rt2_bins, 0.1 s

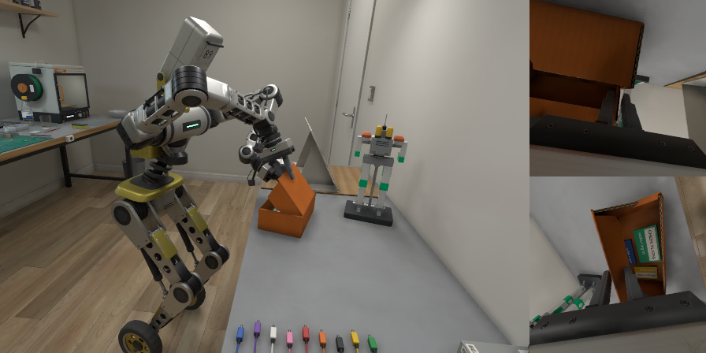R 505 -35 159, 47 1 -88, -88 -1 -47, 24. L 492 78 94, 91 -2 -42, 3 100 3, 14. Base. Camera 749 -970 488, -31 89 -33, 94 35 6

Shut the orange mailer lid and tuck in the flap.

0 128 128 128 128 128 128 203 127 128 128 129 129 128 222 128 128 128
